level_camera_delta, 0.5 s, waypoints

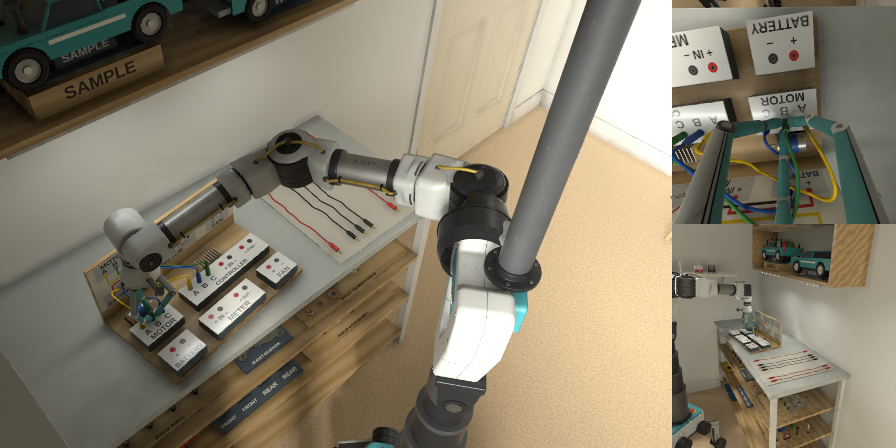R -380 1242 841, 0 100 0, -97 0 -23, 9, tips 0 -10 198, 10 7 199, -9 5 198. Base. Camera 2107, 3 73 68, 100 -4 0

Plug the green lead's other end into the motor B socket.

R580437496498504498514t500493501i505502501m493505502 B500500500
